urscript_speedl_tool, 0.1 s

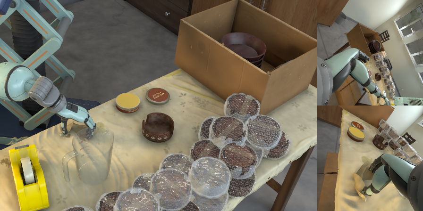R -182 1046 1038, 0 100 0, 100 0 9, 60, tips 14 6 125, 20 82 125, 4 81 125, -12 82 122. L -65 697 1682, -2 12 -99, -92 -39 -3, 96, tips 15 12 123, 21 -106 124, 4 -106 125, -13 -107 122. Camera 1061, 6 66 75, 100 -9 0

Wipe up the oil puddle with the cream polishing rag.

speedl(in_tool([0.000, 0.000, 0.000, 0.00, 0.00, 0.00]), a=5) # right
rq_move(45) # right
set_thumb([-0.003, -0.040, -0.008]) # right
set_index([0.000, 0.000, 0.000]) # right
set_middle([0.000, 0.000, 0.000]) # right
set_ring([0.000, 0.000, 0.000]) # right
speedl(in_tool([0.000, 0.000, 0.000, 0.00, 0.00, 0.00]), a=5) # left
rq_move(0) # left
set_thumb([0.000, 0.000, 0.000]) # left
set_index([0.000, 0.000, 0.000]) # left
set_middle([0.000, 0.000, 0.000]) # left
set_ring([0.000, 0.000, 0.000]) # left
